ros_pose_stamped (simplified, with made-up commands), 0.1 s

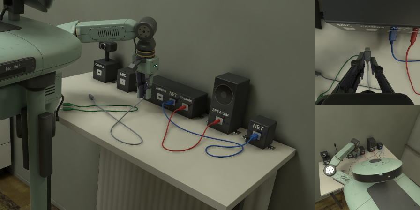R 651 -110 72, 13 -1 -99, -10 -100 0, 16. Base. Camera -524 -810 592, 81 44 -38, 52 -85 11
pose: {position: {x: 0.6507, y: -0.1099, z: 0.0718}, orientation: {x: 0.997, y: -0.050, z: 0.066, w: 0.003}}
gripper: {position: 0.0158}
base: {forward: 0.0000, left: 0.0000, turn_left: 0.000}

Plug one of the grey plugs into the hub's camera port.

pose: {position: {x: 0.6737, y: -0.1198, z: 0.0592}, orientation: {x: 0.996, y: -0.071, z: 0.057, w: -0.001}}
gripper: {position: 0.0090}
base: {forward: -0.0001, left: 0.0000, turn_left: 0.000}
